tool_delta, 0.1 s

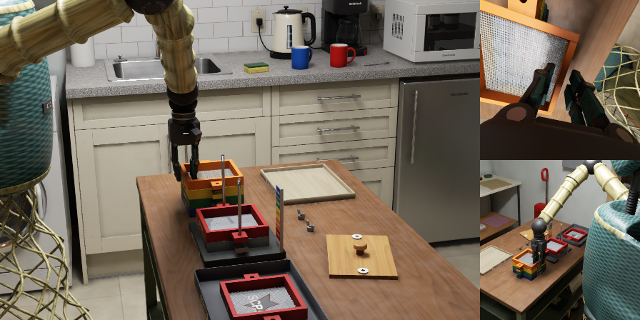R -159 666 1892, -1 100 0, -97 -1 -22, 30. Base. Camera 771, 0 32 95, 100 2 0

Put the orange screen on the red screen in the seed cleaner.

R499500500500500500470
